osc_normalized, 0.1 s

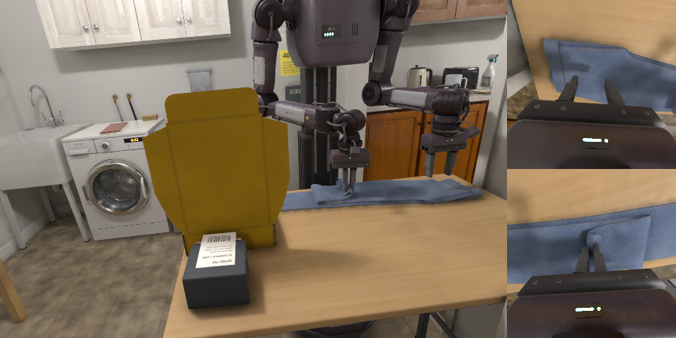R 323 -39 41, 0 0 -100, -17 -98 0, 8. L 364 228 75, 0 0 -100, -1 -100 0, 50. Base. Camera 1115 -391 436, -93 7 -35, 10 99 -8

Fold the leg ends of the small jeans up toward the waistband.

[0.000, 0.003, -0.020, -0.004, 0.000, -0.008, 0.89, 0.000, 0.000, 0.000, 0.000, 0.000, 0.000, 0.09, 0.000, 0.000, 0.000]
